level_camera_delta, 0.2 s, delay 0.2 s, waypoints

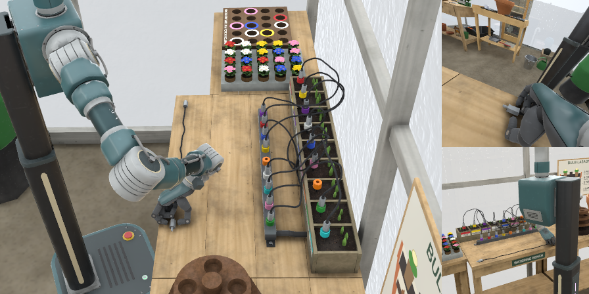R -175 1197 997, 0 93 -37, -100 1 3, 15, tips 18 26 106, 18 68 107, 6 44 74, -10 40 66, -22 39 59. Base. Camera 1192, -2 67 74, 100 3 0

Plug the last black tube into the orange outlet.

R500504499500500500497t499504500i500497500m500500499r500500499l501500500 B500500500
